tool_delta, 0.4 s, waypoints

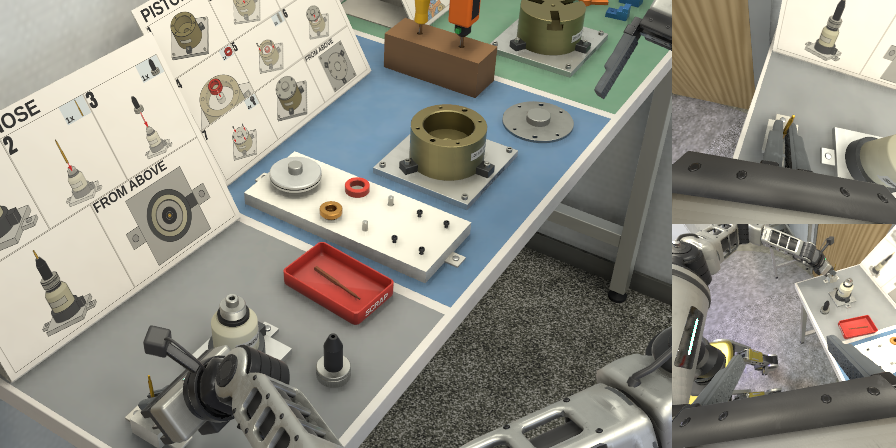R 346 617 945, -52 67 -53, -75 -6 66, 110. L -219 917 781, -62 66 43, 57 0 82, 5. Camera 1815, 0 64 77, 100 1 0

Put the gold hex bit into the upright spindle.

L506500495500500500495
